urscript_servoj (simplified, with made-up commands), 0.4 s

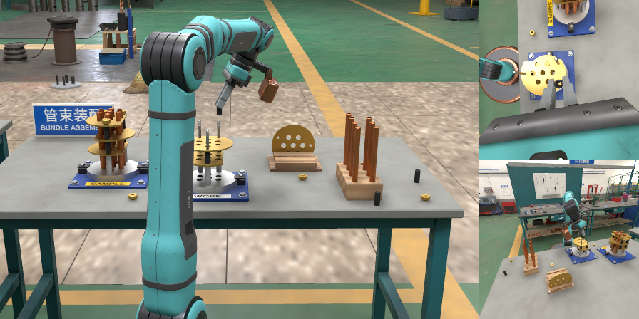R joints 39 1 95 25 98 61, 549 -281 243, 8 47 -88, 99 -16 0, 15. Base. Camera -1176 277 680, 89 -32 -32, -34 -94 0
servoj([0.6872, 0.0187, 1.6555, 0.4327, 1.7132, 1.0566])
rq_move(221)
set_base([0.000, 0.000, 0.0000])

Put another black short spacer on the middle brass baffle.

servoj([0.6881, 0.0002, 1.6791, 0.4313, 1.7122, 1.0534])
rq_move(255)
set_base([0.000, 0.000, 0.0001])
